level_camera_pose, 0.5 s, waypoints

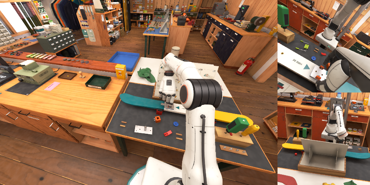R 235 578 492, 13 99 -3, -23 0 -97, 47, tips 21 20 176, 21 113 178, 9 62 105, -14 57 93, -31 57 83. Base. Camera 700, 0 70 71, 100 0 0
R559645373513599497477500403047t500500500i500500500m500500500r500500500l500500500 B500500500

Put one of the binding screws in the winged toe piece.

R559641373513599497477500403047i500501500m500500501r500500501l501499501
